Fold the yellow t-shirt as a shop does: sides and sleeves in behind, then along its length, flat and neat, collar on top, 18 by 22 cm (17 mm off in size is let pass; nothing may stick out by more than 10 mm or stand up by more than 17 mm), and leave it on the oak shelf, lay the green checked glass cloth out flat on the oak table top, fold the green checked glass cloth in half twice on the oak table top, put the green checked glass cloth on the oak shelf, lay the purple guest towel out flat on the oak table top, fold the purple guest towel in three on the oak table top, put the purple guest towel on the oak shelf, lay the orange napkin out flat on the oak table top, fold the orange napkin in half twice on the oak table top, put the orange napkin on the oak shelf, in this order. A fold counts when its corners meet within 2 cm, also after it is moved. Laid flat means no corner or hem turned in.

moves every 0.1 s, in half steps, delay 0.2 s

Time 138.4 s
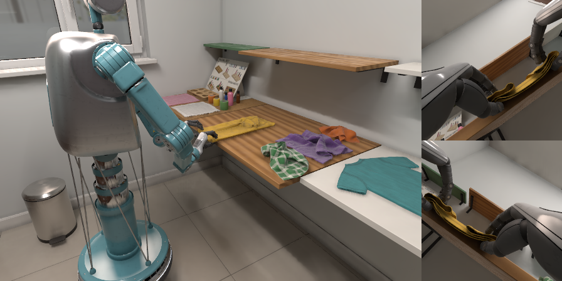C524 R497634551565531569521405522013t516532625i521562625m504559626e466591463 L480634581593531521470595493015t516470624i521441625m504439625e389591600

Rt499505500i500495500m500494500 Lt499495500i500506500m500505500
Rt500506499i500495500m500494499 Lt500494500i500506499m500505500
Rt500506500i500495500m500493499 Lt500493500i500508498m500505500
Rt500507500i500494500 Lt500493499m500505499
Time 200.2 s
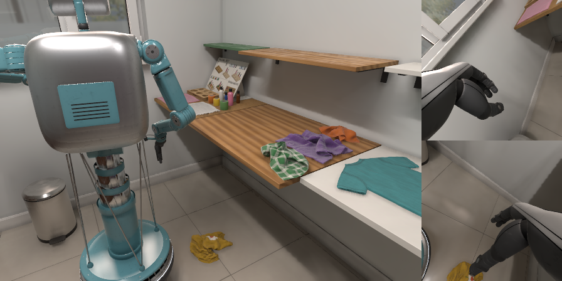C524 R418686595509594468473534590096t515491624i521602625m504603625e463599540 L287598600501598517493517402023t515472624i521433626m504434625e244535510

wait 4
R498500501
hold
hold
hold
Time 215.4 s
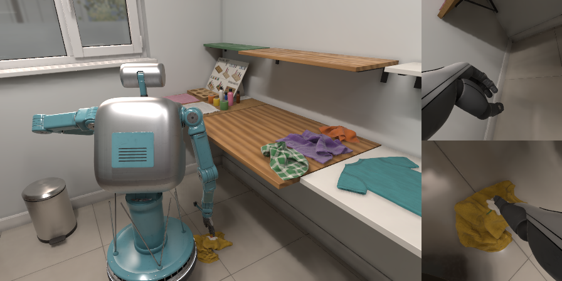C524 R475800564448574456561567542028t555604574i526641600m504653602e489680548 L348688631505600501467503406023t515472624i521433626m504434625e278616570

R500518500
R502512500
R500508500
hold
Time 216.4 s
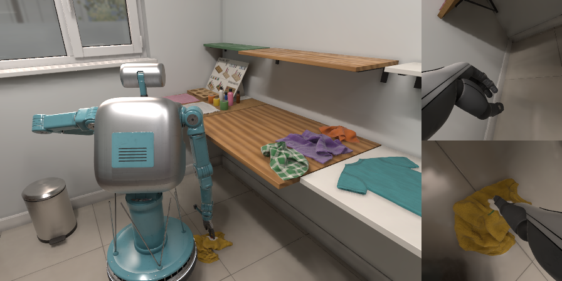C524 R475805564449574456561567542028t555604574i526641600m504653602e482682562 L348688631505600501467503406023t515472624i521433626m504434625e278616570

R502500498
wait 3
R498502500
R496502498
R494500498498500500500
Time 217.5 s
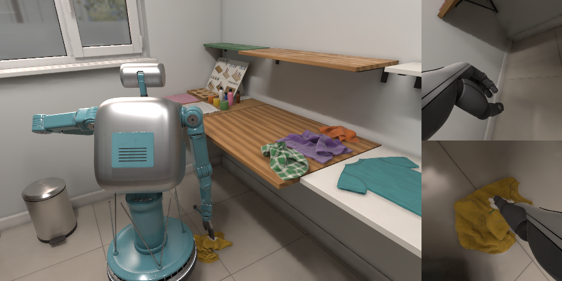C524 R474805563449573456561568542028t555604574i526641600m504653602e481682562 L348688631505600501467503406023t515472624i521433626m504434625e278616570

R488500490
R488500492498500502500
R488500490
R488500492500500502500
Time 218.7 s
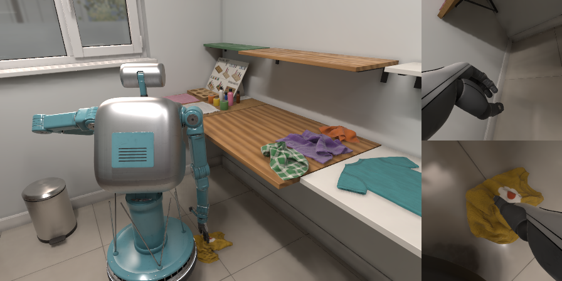C524 R466805558446570454558571540028t555604574i526641600m504653602e478683561 L348688631505600501467503406023t515472624i521433626m504434625e278616570

R486498492498500502500
R488500490498500502500
R488500490498500502500
R488498492
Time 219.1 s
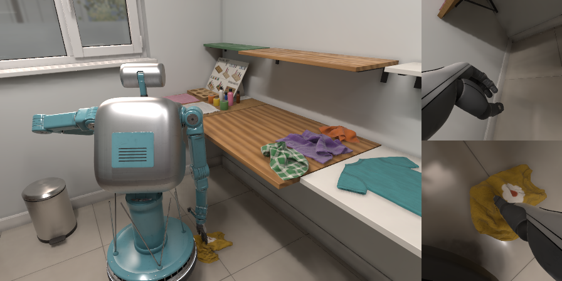C524 R464805556445569453557572539028t555604574i526641600m504653602e478683559 L348688631505600501467503406023t515472624i521433626m504434625e278616570

R488498490498500502500
R488500490498500504500
R488500494
R488500490
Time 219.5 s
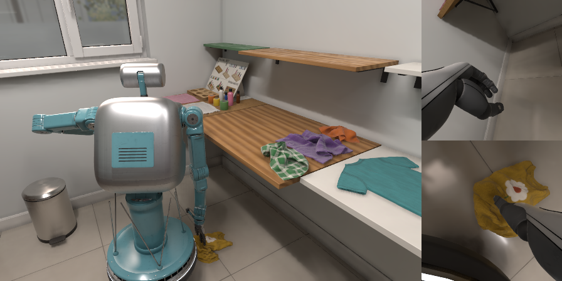C524 R461805553444568452556574538028t555604574i526642600m504653602e477683558 L348688631505600501467503406023t515472624i521433626m504434625e278616570

R488498490498498502500
R486498492
R488498492
R488498492500500502500
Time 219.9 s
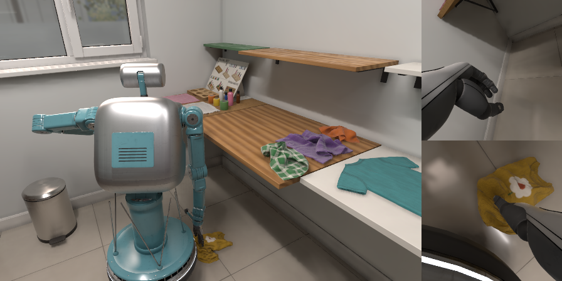C524 R458805552443566451555575538028t555604574i526642600m504653602e475683558 L348688631505600501467503406023t515472624i521433626m504434625e278616570

R492500492
R494500494498500502500
R496500498
hold
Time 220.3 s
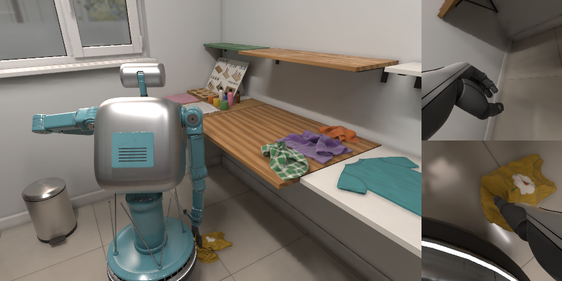C524 R456804550442565451554576538028t555604574i526642599m504653602e474683557 L348688631505600501467503406023t515472624i521433626m504434625e278616570

hold
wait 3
E502499
E514493
E538481
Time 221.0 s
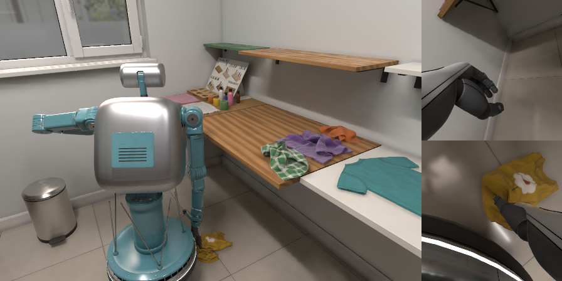C524 R455804550442565450553576537028t555604574i526642599m504653602e474683558 L348688631505600501467503406023t515472624i521433626m504434625e278616570

E568465
E599450
E625436
E644427
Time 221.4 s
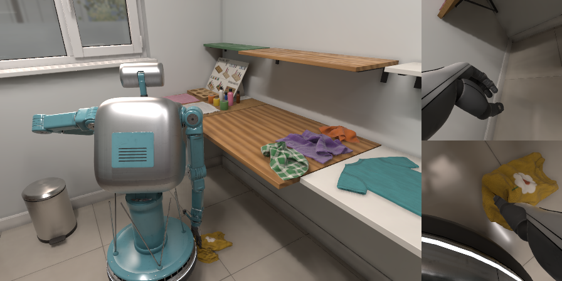C524 R455804550442565450553576537028t555604574i526642599m504653602e474683558 L348688631505600501467503406023t515472624i521433626m504434625e278616570

E654421
E656420
E649424
E633432
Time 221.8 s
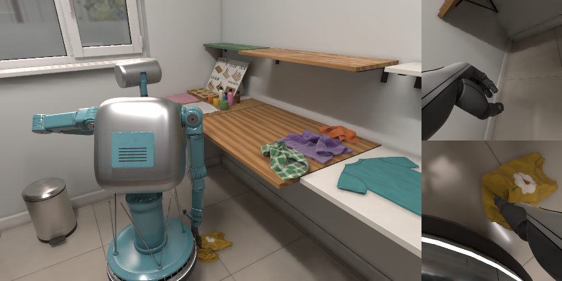C524 R456804549442565450553576537029t555604574i526642599m504653602e474683558 L348688631505600501467503406023t515472624i521433626m504434625e278616570

E610444
E580459
E547476
hold
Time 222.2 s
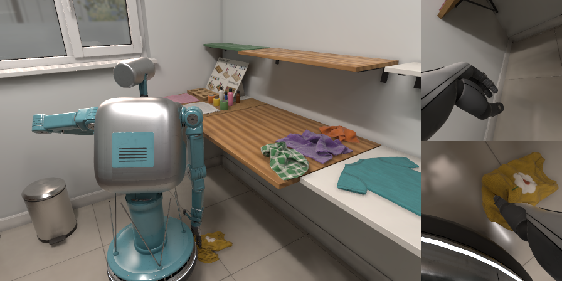C524 R456804549442565450553576537029t555604574i526642599m504653602e474683558 L348688631505600501467503406023t515472624i521433626m504434625e278616570

hold
hold
hold
hold
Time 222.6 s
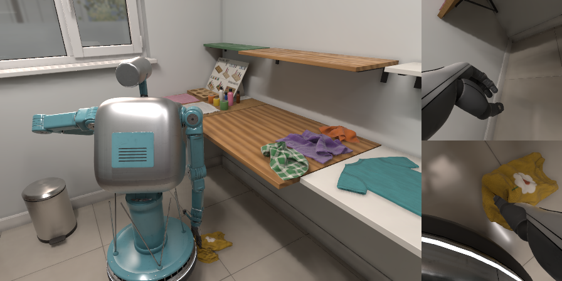C524 R456804549442565450553576537029t555604574i526642599m504653602e474683558 L348688631505600501467503406023t515472624i521433626m504434625e278616570

Ri501502497
R500500502
R502496504
R502490502e533496454
R502480498i500502497e548490436
R500468498e549486432
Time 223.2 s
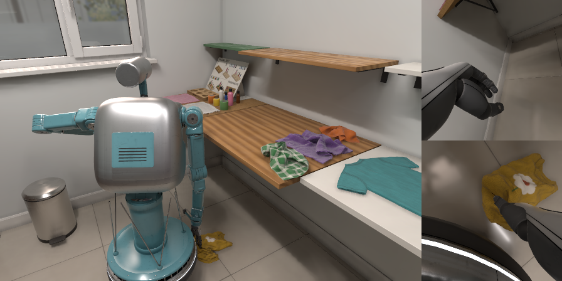C524 R456804550442565450553576537028t555604574i527641600m504653602e475683556 L348688631505600501467503406023t515472624i521433626m504434625e278616570

R502460500e547480434
R504454504502502500500e542478441
R504454504
R502454504
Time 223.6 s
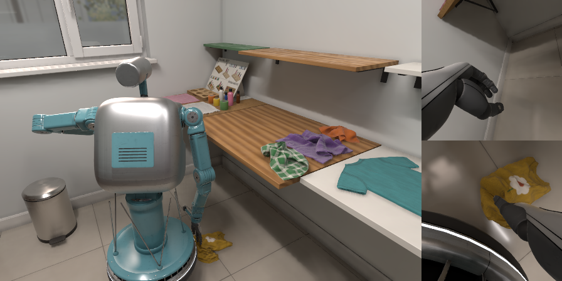C524 R456797550443565450554576537028t555604574i527641600m504653602e485680543 L348688631505600501467503406023t515472624i521433626m504434625e278616570

R502458504500500500500
R504464504
R502474502
R500486500
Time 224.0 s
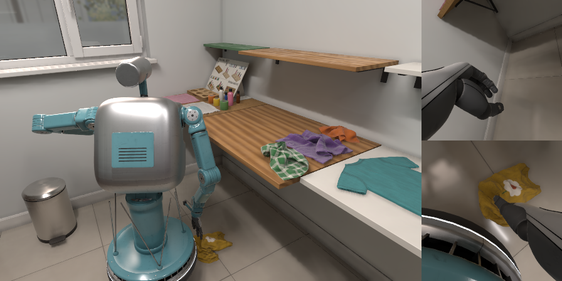C524 R457787550443566451554575538028t555604574i527641600m504653602e491675533 L348688631505600501467503406023t515472624i521433626m504434625e278616570

hold
R500498500
hold
hold
hold
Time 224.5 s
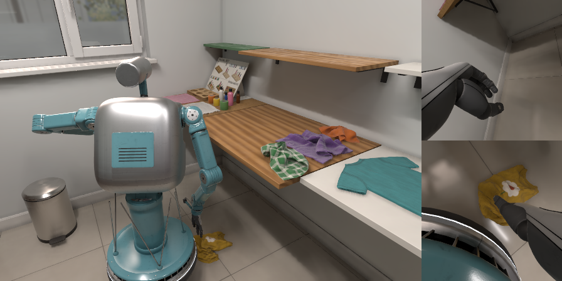C524 R457784551443566451554575537028t555604574i527641600m504653602e494673530 L348688631505600501467503406023t515472624i521433626m504434625e278616570

B500500501
B500500502
B500499504
B501499506
B501499508
B501499509
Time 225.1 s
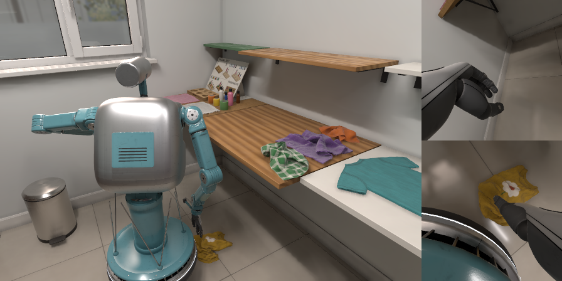C524 R457784551443566451554575538028t555604574i527641600m504653602e494673531 L347688630505600501467503406023t515472624i521433626m504434625e278616569

B501498511
B501498512
B501498513
B502498514
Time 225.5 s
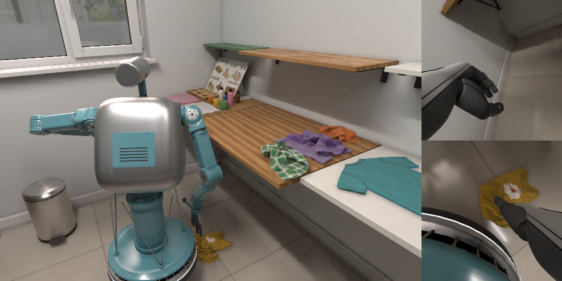C524 R457784553444566449553575539028t555604574i527641600m504653602e494673533 L344688629505600502470503405023t515472624i521433626m504434625e277616565

B502497515
B502497516
B502497516
B502497517
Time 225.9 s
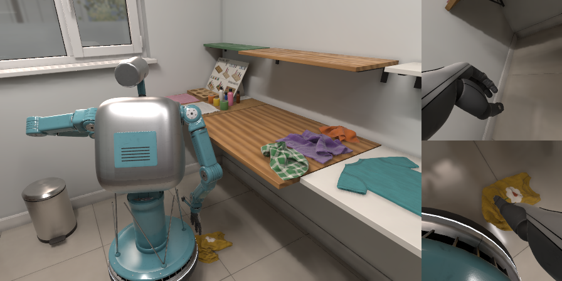C524 R456784555447565447551575541028t555604574i527641600m504653602e494673538 L340688626505600502474503403023t515472624i521433626m504434625e276616560

B502497517
B502498517
B501498517
B501497517
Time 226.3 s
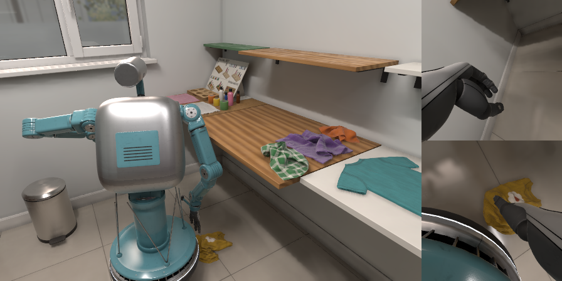C524 R455784558449565444549575544028t555604574i527641600m504653602e494673543 L336688623505600502479503402023t515472624i521433626m504434625e275616554

B502497516
B502497515
B502498514
B501498514
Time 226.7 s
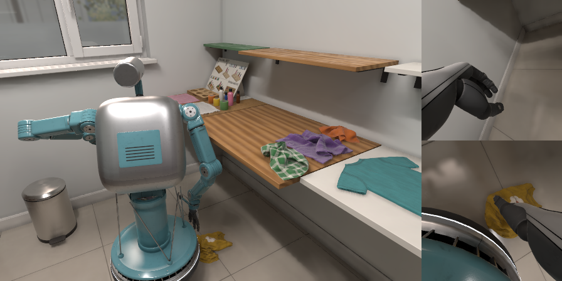C524 R454784561452565441546575547028t555604574i527641600m504653602e493673548 L332688620505600502484503401023t515472624i521433626m504434625e274616547

B501498513
B501498511
B501498510
B501499508
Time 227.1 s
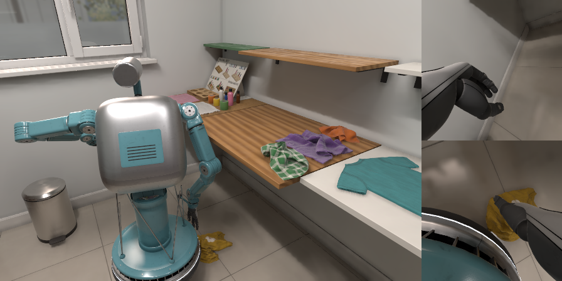C524 R453784563455566439544575549028t555604574i527641600m504653602e493673552 L328688617505600503489503401023t515472624i521433626m504434625e274616542

B501499507
B501499505
B500499503
B500500502
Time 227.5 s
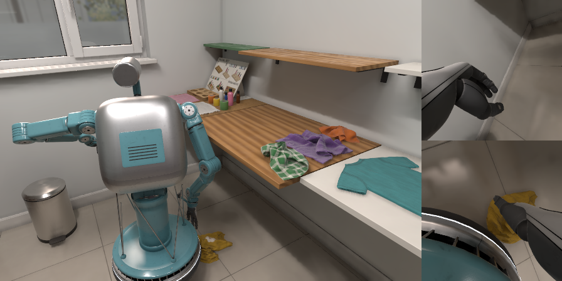C524 R452784565457565438543575550028t555604574i527641600m504653602e492673554 L326688615505600503491503400023t515472624i521433626m504434625e274616539

hold
hold
hold
hold
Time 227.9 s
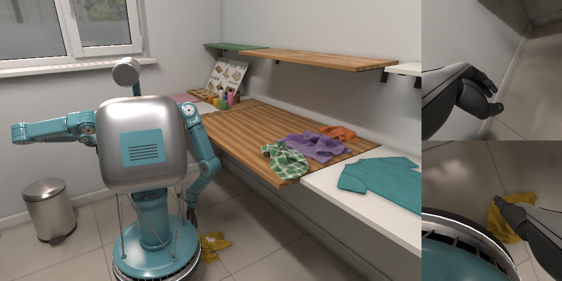C524 R452784565457566438543575550028t555604574i527641600m504653602e492673555 L325688615505600503492503400023t515472624i521433626m504434625e274616538

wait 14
R502504500500502500500
R506508499500504500500
R514516501500508498500
R520526500501514496500
R526534501501518496500
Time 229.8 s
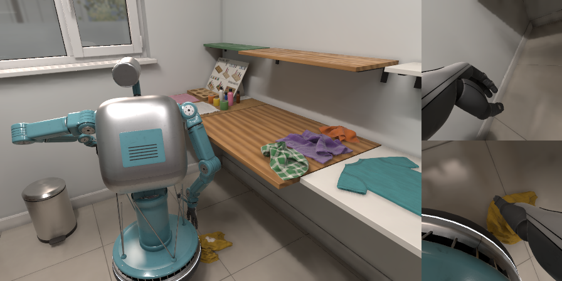C524 R452785565456565439543575549028t555604574i527641600m504653602e492674555 L325688615505600503492503400023t515472624i521433626m504434625e274616538

R532536502501520496500
R536536503503520496500
R536534505503520494500
R540528505501518494500
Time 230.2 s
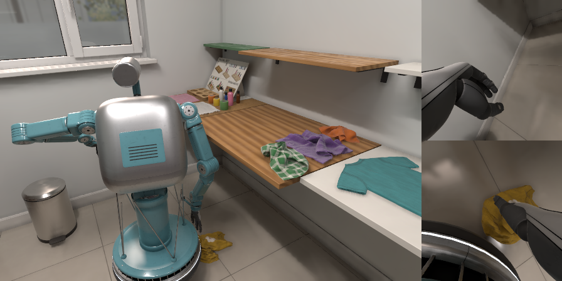C524 R458792566451567444551574544028t555604574i527641600m504653602e489675558 L325688615505600503492503400023t515472624i521433626m504434625e274616538

R543522508501514492500
R543516510501510492500
R535512509501508494500
R523508506501506496500
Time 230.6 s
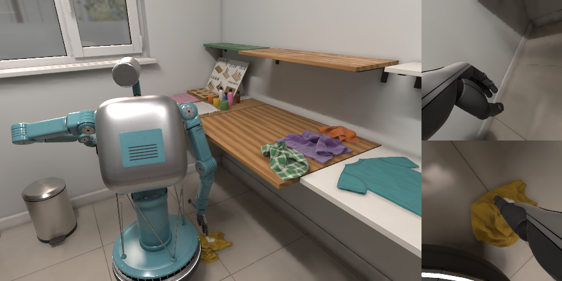C524 R466798567446570452559571537028t555604574i527641600m504653602e487678562 L325688615505600503492503400023t515472624i521433626m504434625e274616538

R512506502
R506502501
hold
R500500500
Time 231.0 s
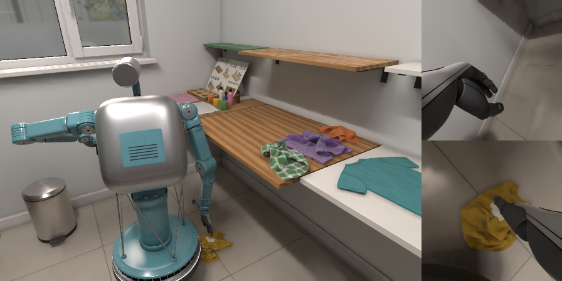C524 R471800569446571455563569535028t555604574i527642600m504653602e487678565 L325688615505600503492503400023t515472624i521433626m504434625e274616538

hold
hold
R500502500
R500504498
R499510494
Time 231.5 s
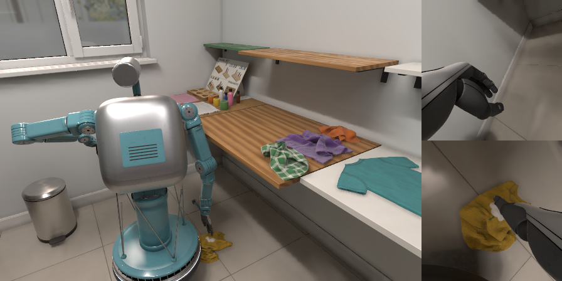C524 R472800569447571455563569535028t555604574i527642599m504653602e487678565 L325688615505600503492503400023t515472624i521433626m504434625e274616538

R500514492
R498516487498500500500
R496514487
R492510486498500500500
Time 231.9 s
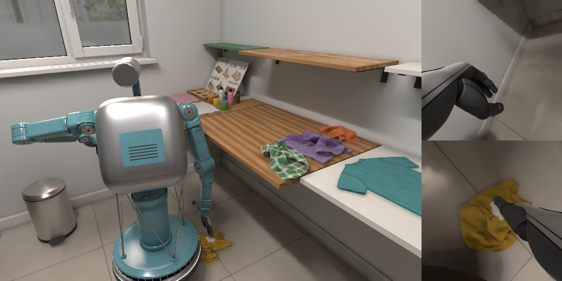C524 R472802568446571455563569535028t555604574i527642599m504653602e484679568 L325688615505600503492503400023t515472624i521433626m504434625e274616538

R487506485498500502500i500502497
R483504484
R482502486498500502500
R481500484497500504500
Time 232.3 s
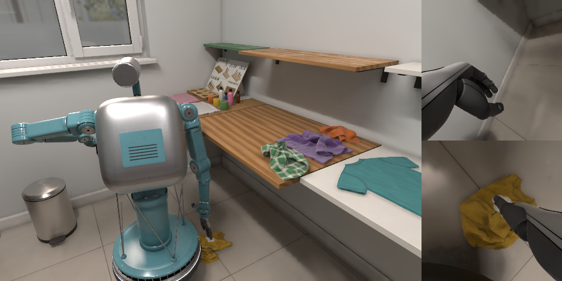C524 R470804564446570454563570534028t555604574i527642599m504653602e478681572 L325688615505600503492503400023t515472624i521433626m504434625e274616538

R481498484497500504500
R479498484497500504500
R478498486497500504500
R478500488
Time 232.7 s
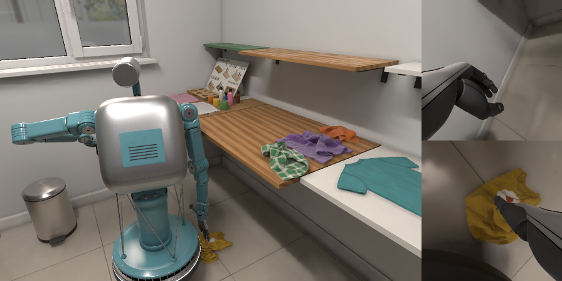C524 R466804561445569453561572533028t555604574i526641600m504653602e476682572 L325688615505600503492503400023t515472624i521433626m504434625e274616538

R480500488497500504500
R482498488
R483498491
R489500492500500502500
